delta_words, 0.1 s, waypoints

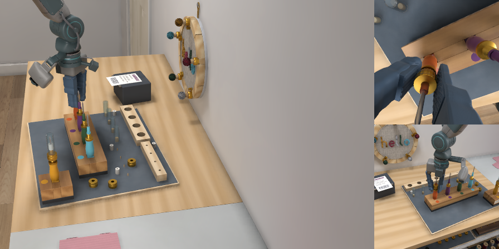R -324 705 1316, 0 100 1, -35 1 -94, 21. Base. Camera 822, 2 51 86, 100 -4 0

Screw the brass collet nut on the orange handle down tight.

R left 6 away 4 cw 40 close 21 B500500500
